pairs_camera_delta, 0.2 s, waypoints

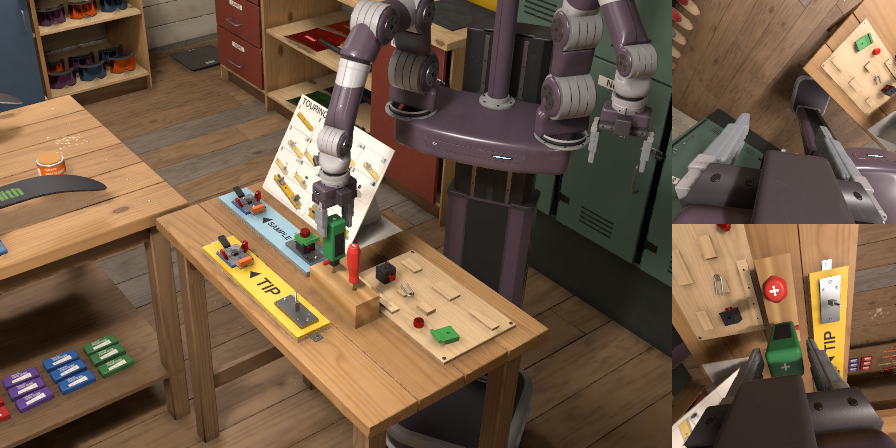R -3 4 2093, -1 84 55, -81 32 -50, 62. L 596 -136 1885, 0 83 55, -92 -21 33, 94. Base. Camera 1346, 0 -84 -55

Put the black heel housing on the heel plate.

R: position x=+1 y=-32 z=-21 rotation rx=+0.1 ry=+0.1 rz=-0.1 | L: position x=+0 y=+0 z=+0 rotation rx=-0.1 ry=+0.0 rz=+0.0 | base forward=+0 left=+0 turn_left=+0.0
